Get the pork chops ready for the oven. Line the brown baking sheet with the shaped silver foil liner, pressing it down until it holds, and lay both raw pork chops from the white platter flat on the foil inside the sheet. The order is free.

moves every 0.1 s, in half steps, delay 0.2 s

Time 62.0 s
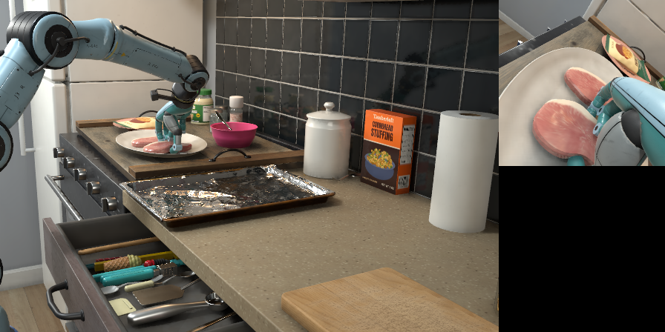C514 R446590641501600499449501586027t517523632i520584628m507552586r488548576l474547569e399510534

Rt503512492i501489497m500500497r500500497
Rt502511495i501488497m500500497r500501497l500501497
Rm500500497r500501497
Rt501508498i502491498m500501497r500501497l500501497
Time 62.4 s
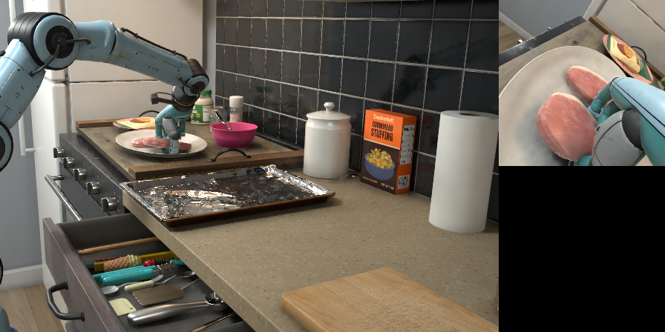C514 R445592642500600500449500586005t521539624i522572625m507553579r488548573l475548566e400510534

Rt501505500i501494500m500501497r500501497
Rt500503501i500496501r500501497l500501497
Rt500502501i500497501
R503498499t499502500i500498500r500501498
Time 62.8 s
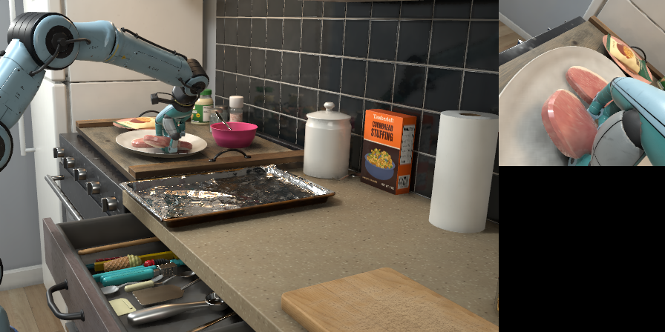C514 R445592642500600500449500586001t522542625i523567627m507554575r488549569l474549562e400510534

R503500499t499503500i500498500m500499501r499502500
Rt499503500i500498500m500498503r500501502l501499502
Rt500503500i500499500m500498505r500500503l501499503
Rt500501500i500500501m500498506r500498505l501498505
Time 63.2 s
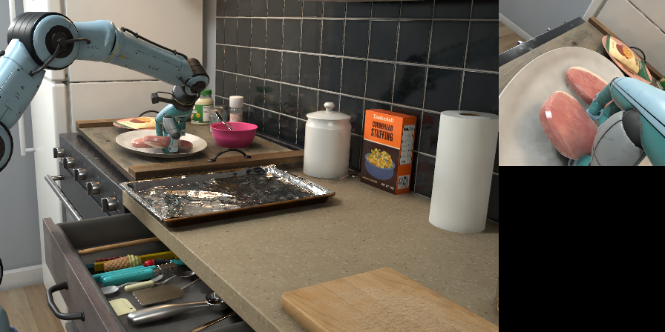C514 R446591642500600500449500586003t521540627i522567629m507555574r488550567l474550560e400510534

Rm500499507r500498506l501499505
Ri500499500m500499507r500499505l500499505
Rm500500506r500499504
Rm500500505l500499502
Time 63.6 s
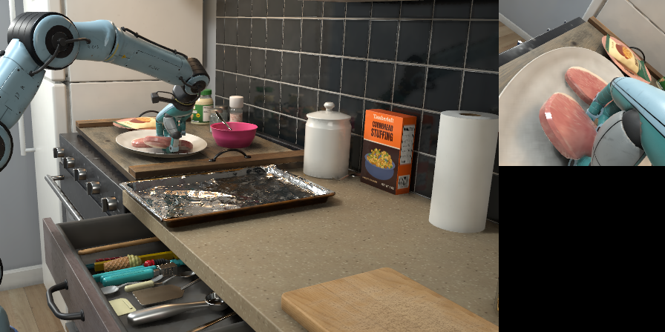C514 R446591642500600500449500586005t521538628i522569630m507552579r488549571l475548564e400510534

Rr500500502
R500496500l501500501
R500480500r500500501
R500460500m500501503
